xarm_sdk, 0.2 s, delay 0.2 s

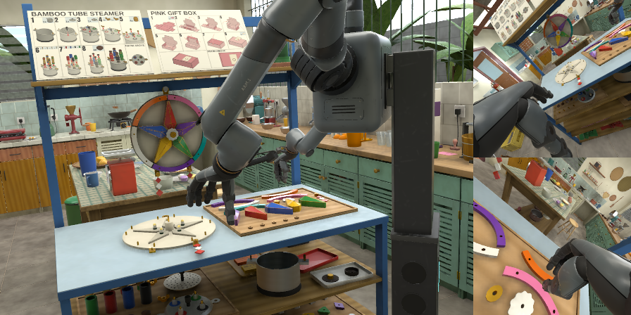R 483 -584 921, -1 0 -100, 77 -63 -1, 19, tips 17 29 124, 25 65 125, 6 64 125, -13 40 66. L 300 367 1083, 18 -10 -98, -86 47 -20, 96, tips 17 13 122, 29 -106 123, 6 -107 125, -18 -107 121. Base. Camera -186 1226 1381, 44 -88 -18, -90 -43 -7
right.set_servo_cartesian([482.8, -583.6, 921.3, -179.6, 0.1, 50.8])
right.set_gripper_position(167)
right.move_thumb(17.1, 29.2, 123.9)
right.move_index(25.1, 64.6, 124.6)
right.move_middle(5.6, 64.4, 124.7)
right.move_ring(-13.1, 40.3, 66.4)
left.set_servo_cartesian([300.4, 367.3, 1083.1, -168.4, -0.1, -118.8])
left.set_gripper_position(850)
left.move_thumb(16.9, 12.6, 122.0)
left.move_index(29.1, -106.0, 123.5)
left.move_middle(5.6, -106.9, 124.6)
left.move_ring(-18.0, -107.0, 121.0)
base.move(0.0, 0.0, 0.0)

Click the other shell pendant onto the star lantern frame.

right.set_gripper_position(171)
right.move_thumb(17.2, 29.3, 123.9)
right.move_index(25.1, 65.2, 124.5)
right.move_middle(5.6, 64.5, 124.6)
right.move_ring(-13.3, 40.2, 66.4)
left.set_servo_cartesian([300.4, 367.5, 1083.0, -168.4, -0.1, -118.8])
base.move(0.0, 0.0, -1.4)
